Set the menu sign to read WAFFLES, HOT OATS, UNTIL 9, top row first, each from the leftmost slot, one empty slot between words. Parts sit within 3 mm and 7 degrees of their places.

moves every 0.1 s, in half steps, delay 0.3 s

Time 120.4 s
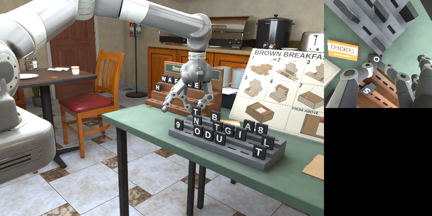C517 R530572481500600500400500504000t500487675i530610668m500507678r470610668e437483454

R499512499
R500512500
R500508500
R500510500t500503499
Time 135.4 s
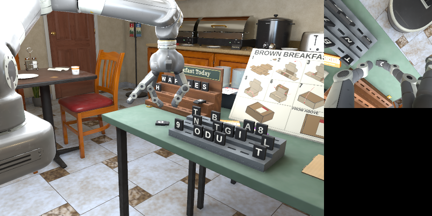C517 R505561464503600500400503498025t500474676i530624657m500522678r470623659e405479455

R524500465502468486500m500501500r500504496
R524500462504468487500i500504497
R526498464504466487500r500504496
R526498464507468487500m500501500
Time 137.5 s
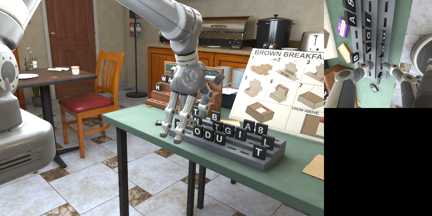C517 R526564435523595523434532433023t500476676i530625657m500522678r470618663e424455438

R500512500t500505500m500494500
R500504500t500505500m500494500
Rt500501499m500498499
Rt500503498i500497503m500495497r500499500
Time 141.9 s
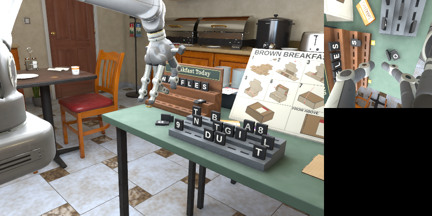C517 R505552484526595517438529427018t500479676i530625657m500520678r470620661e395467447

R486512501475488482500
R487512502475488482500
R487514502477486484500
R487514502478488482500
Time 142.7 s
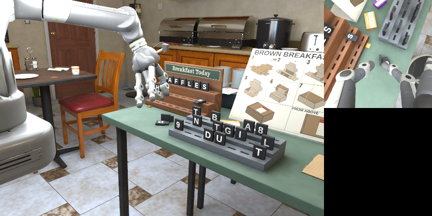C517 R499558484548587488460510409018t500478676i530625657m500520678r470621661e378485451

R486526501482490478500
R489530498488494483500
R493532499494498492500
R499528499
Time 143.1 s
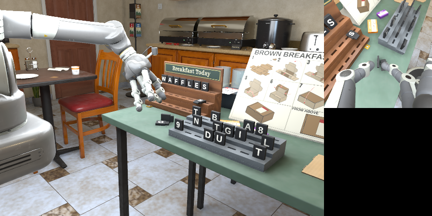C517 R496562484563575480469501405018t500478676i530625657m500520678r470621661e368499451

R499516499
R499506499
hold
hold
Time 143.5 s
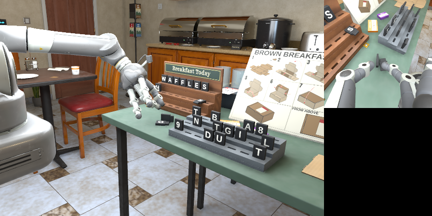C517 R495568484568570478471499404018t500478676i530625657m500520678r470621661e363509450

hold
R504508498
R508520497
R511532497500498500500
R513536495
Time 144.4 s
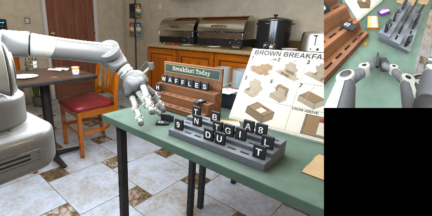C517 R497574483568571479471499404018t500478676i530625657m500520678r470621661e364513451

R500502500
hold
hold
Rt500504500m500496500r500504496
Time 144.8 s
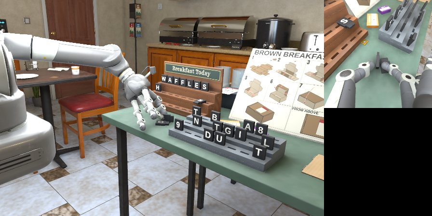C517 R498578483568570479471499404018t500478676i530625657m500520678r470621661e365514452

Rt500505500m500495500
hold
Rt500505500m500495500
Rt500505500m500495500
Rt500505500m500495500
Rt500501499m500498499
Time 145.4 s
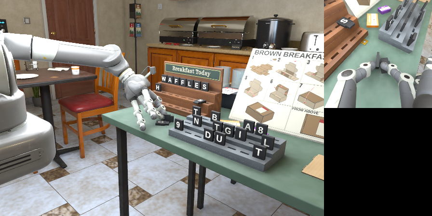C517 R498578483568571479472499404011t500482676i530625657m500516678r470620661e365514452

Rt500503498i500497503m500493497r500502498
Rt500504498i500493506m500492496r500498502
Rt500505498i500492507m500492497r500495504
Ri500492506r500495504
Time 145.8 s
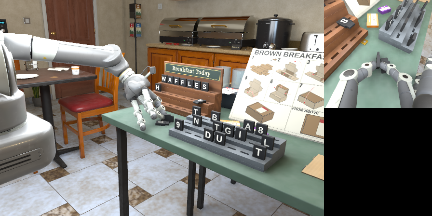C517 R498578483568571479472499404006t500485676i530625657m500514679r470620661e365514452

Ri500492506r500495504
Rr500496503
Ri500492505
hold
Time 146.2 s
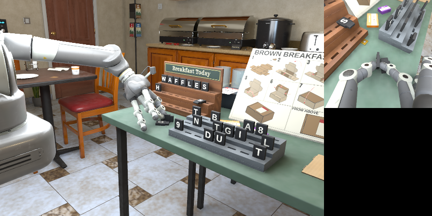C517 R498578483568571479472499404005t500485676i530618663m500513678r470616665e365514452

R500496500i500494504r500499501
R501490499i500494504
R501482499
R500474500
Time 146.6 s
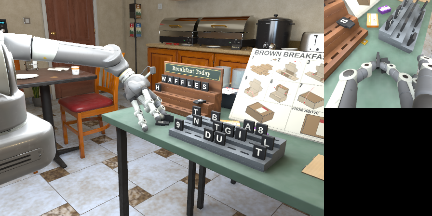C517 R498578483568571479472499404005t500485676i530610668m500513678r470612668e365514452

R500472500i500499500
R500476500
R500484500
R500492500i500498501
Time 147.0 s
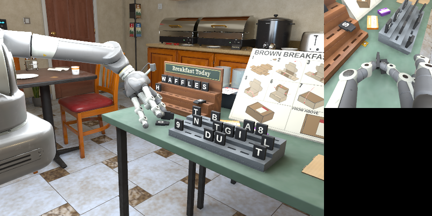C517 R498575482568571479471499404005t500485676i530603673m500513678r470610669e365512452

hold
hold
R500494500
R500486500
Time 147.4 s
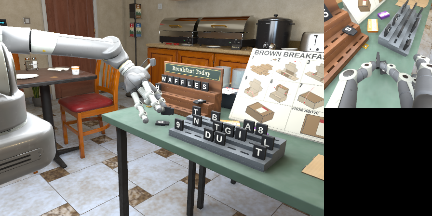C517 R498570482568571479472499404005t500485676i530603673m500513678r470610669e365510451

R500474500
R501464499501498501500
R504454496502492504500
R508448491500486508500
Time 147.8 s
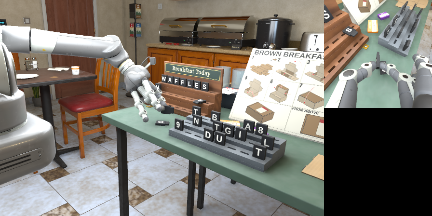C517 R498569483568571479472499404005t500485676i530601674m500513678r470610669e365509451

R514450488501480514500
R521458484501476517500
R522468479501474520500
R522474479499472518500
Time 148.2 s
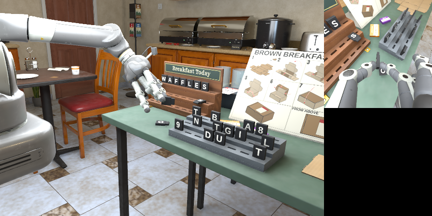C517 R499561482567572483476499403005t500485676i530601674m500513678r470610669e365499449

R525478479498472517500
R523482481496472519500
R525486479495472520500
R526490481495472517500
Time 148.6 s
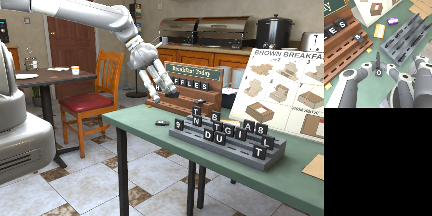C517 R504552478557582496498497400005t500485676i530601674m500513678r470610669e374475444

R525492482495472517500
R523492481492472517500
R523494481491472516500
R523496484491472516500
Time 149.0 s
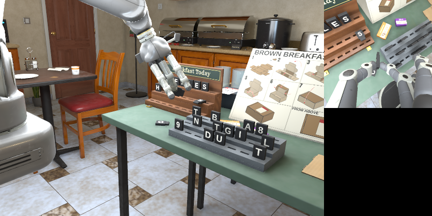C517 R509549474545589504521494402005t500485676i530601674m500513678r470610669e390457437

R523496484489470517500
R523498484488470516500
R523498484489472515500
R522498485488472513500
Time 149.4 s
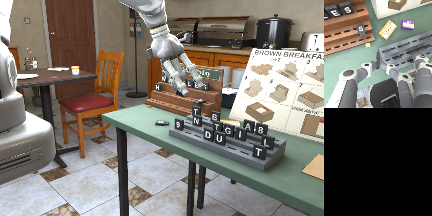C517 R513548470534594507540492409005t500485676i530601674m500513678r470610669e405448432

R521500484486472512500
R519500485486472512500
R521500487485470510500
R522500485483470509500
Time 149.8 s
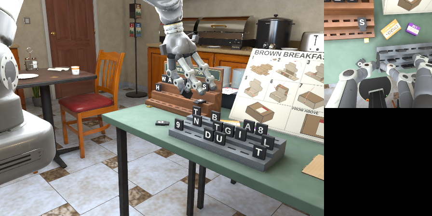C517 R519547466520598503563489423005t500485676i530601674m500513678r470610669e418446430

R521500487483470509500
R519500485482470508500
R521500484482472505500
R521500487482472505500
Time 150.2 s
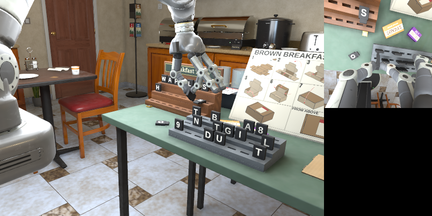C517 R523547463513599495580487442005t500485676i530601674m500513678r470610669e427448431

R518500487482470505500
R519502485480470504500
R519500485482470502500
R519500485482470499500
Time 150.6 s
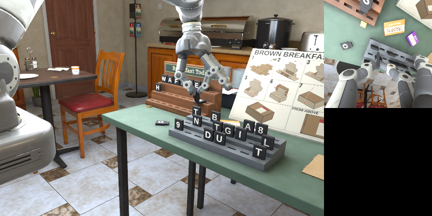C517 R528547459510598484592485464005t500485676i530601674m500513678r470610669e433452433

R519502485482470499500
R518502487482470499500
R519500485481470496500
R521500484480468495500
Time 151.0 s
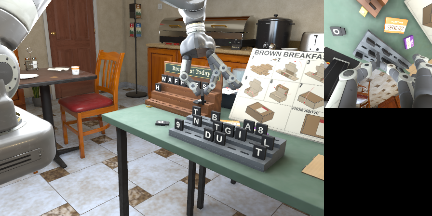C517 R532547456513596474598483486005t500485676i530601674m500513678r470610669e436454435

R521502484480468495500
R519504482481470494500
R521502481483470492500
R521502481483468492500
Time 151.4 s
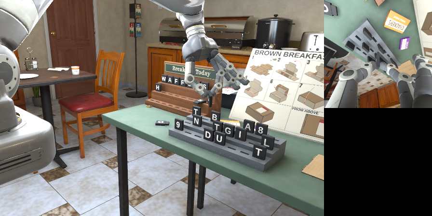C517 R537547452523590463597481516005t500485676i530601674m500513678r470610669e436456437

R522504479483468492500e478500506
R523506478484468491500
R525510479484468488500
R527514476485468486500
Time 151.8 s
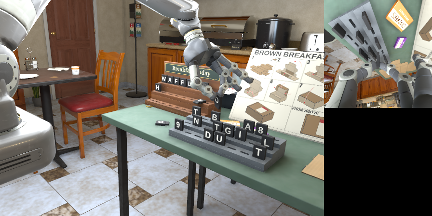C517 R542548448537583458589481541005t500485676i530601674m500513678r470610669e433456437

R526524475487468488500
R523532475487470488500
R516536482491482492500
R507536496
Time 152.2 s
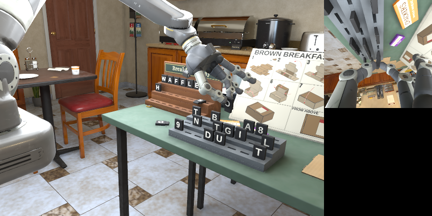C517 R547550443551576459577481561005t500485676i530601674m500513678r470610669e428456439

R503524500
R500510500
R499504499
hold
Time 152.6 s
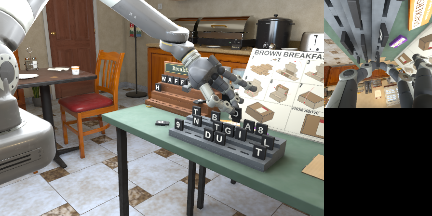C517 R552557439563569464563482575005t500485676i530601674m500513678r470610669e427459442

hold
hold
R503506500500498500500
R504514501
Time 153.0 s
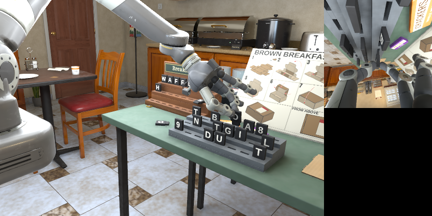C517 R552559439563569464563482575005t500485676i530601674m500513678r470610669e427460443

R501516501
R501512501
R501506501
R500504500
R500506500
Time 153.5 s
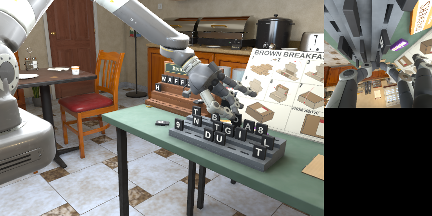C517 R553562440563569464563482576005t500485676i530601674m500513678r470610669e428462444

R501508501
R504510504495498506500
R504510507489498512500
R503506503490500510500
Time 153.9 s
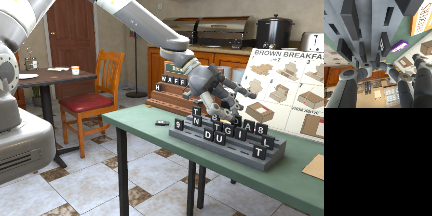C517 R553563440563569464563482576005t500485676i530601674m500513678r470610669e428463444

hold
hold
R500500500
hold
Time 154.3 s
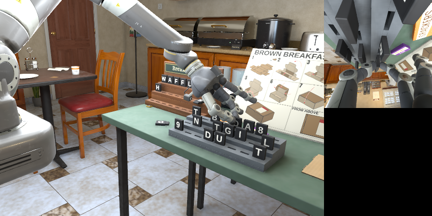C517 R553565440559570461563490577005t500485676i530601674m500513678r470610669e432464445

hold
R500502500t500503499m500496499r500501500
Rt500501500m500499500
R500504500t500498500m500502500
R500502500t500497500m500503500r500500501
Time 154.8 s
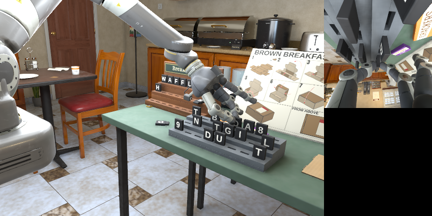C517 R553565440559570460563490577005t500485676i530601674m500513678r470610669e432464445

R500496500t500495500m500504500r500500501
R500488500t500493500i500507496m500507500r500504498
R500480500i500515491r500509493
R501474501500502500500i500516490r500510492
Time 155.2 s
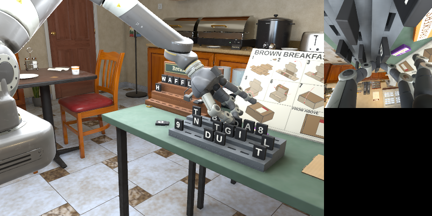C517 R553566440559570460563490577008t500484676i530601674m500515678r470610669e432464445

R501476501500516503500i500514490r500506495
R501482501503528506500t500499500i500510492r500505496
R504490501503528506500t500499500i500508493r500505496
R503494500503522506500r500505496
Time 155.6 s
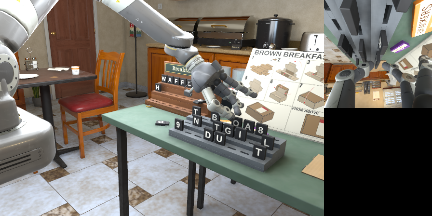C517 R553561441558570459565490575021t500477676i530615665m500522678r470616665e432462443

R501496501503520506500r500505496
R501496501502520504500r500505495
R501498501502518504500i500501499r500504496
R503498500504518504500r500504496
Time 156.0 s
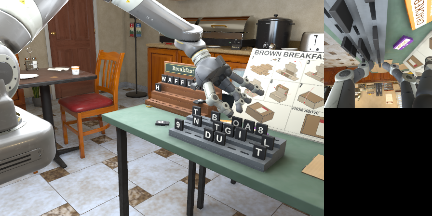C517 R554559441548573451578491563022t500476676i530623658m500522678r470620662e437465444

R503496500504518504500
R501496499502518504500
R501496501502518504500
R503496500503520503500
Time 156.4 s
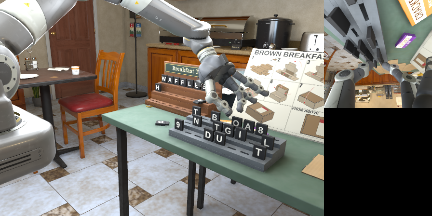C517 R554558441536576447587492548023t500476676i530625657m500522678r470621661e443468444

R503496500504520504500
R503496500504518504500
R503496500503518503500
R501498499503518503500r500505496
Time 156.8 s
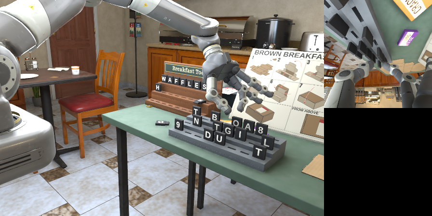C517 R554557441527578444593494537023t500476676i530625657m500522678r470621660e448472444

R501498499504518504500
R501496499504520504500
R504498498504520501500r500501499
R503498500504518501500
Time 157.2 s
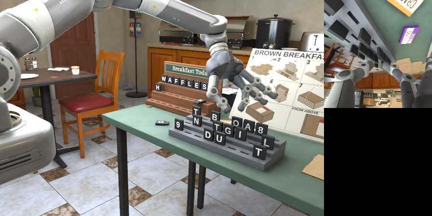C517 R554556441516580443598496521023t500476676i530625657m500522678r470623659e454475444

R501496499504518504500
R501498499504520504500
R504498498507526504500
R504494498509534503500
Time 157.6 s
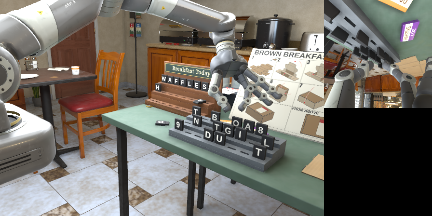C517 R554556441506582444600497506023t500476676i530625657m500522678r470625656e460478442

R503494497510536504500
R503496497510536504500
R503496497510538504500
R503496497511538502500
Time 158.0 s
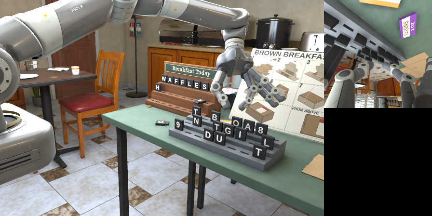C517 R554555441492585448599499484023t500476676i530625657m500522678r470625657e468483439

R503496497510536501500
R501494496510536501500
R503496497510536501500
R503496497511536500500
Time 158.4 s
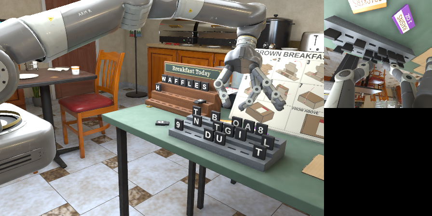C517 R555554440477589460590503457023t500476676i530625657m500522678r470625657e478487433

R501496496510536498500
R501494496510536498500
R501494496510536498500
R501494496511536497500e493484499
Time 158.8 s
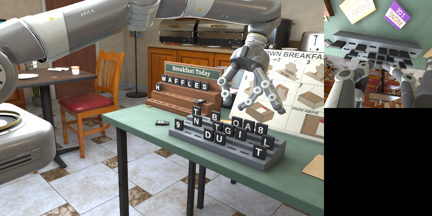C517 R555553440468591474575507434023t500476676i530625657m500522678r470625657e483487427

R501494496510536495500
R500496497508536494500
R501496496508536494500
R501494496508534494500
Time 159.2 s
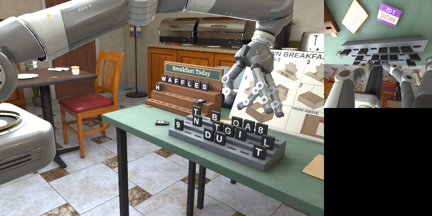C517 R555552440465593491553512416023t500476676i530625657m500522678r470625657e483484425

R503496494508534494500
R503498494507536493500
R501498496507536493500
R501500496507534493500
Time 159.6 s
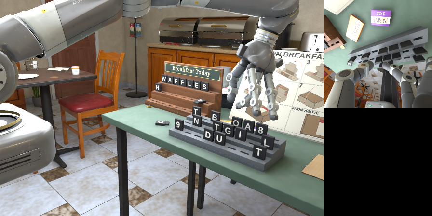C517 R556551439469595506529516406023t500476676i530625657m500522678r470625657e480479426

R501502496505534491500
R500502497504536490500
R500504497504534490500
R500504497504534490500e466502531
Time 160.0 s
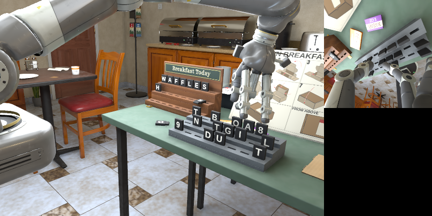C517 R556551439476595518506520402023t500476676i530625657m500522678r470625657e475475429

R500504497504534490500
R497506500503534491500
R499506499501534490500
R499506499501534490500
